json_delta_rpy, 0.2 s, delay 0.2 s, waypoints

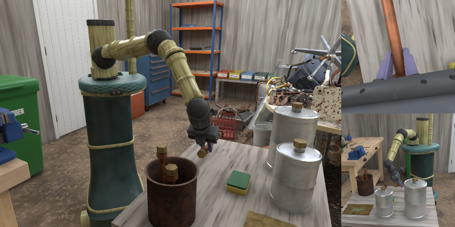R 527 359 73, -34 35 -87, 70 71 2, 21. Camera 1297 -23 500, -91 27 -31, 29 96 0

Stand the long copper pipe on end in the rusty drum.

{"arm": {"position": {"x": 19.4, "y": -16.8, "z": 80.1}, "rotation": {"roll": -9.0, "pitch": -12.0, "yaw": 4.2}, "grip": 0.00}}
